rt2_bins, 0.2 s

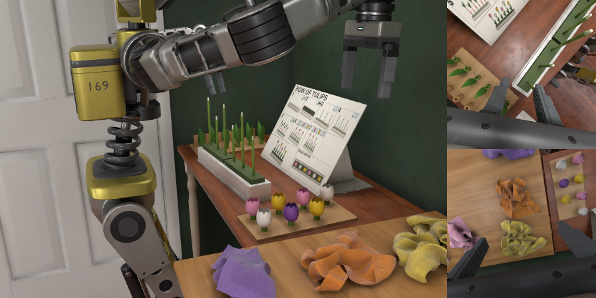R 418 -400 393, -8 0 -100, 0 100 0, 110. L 345 376 267, 17 -28 -94, -87 -50 0, 39. Base. Camera -81 -1122 546, 27 91 -31, 96 -29 -4

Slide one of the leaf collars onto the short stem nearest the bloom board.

0 128 128 128 128 128 128 0 156 145 109 131 129 106 165 128 128 128
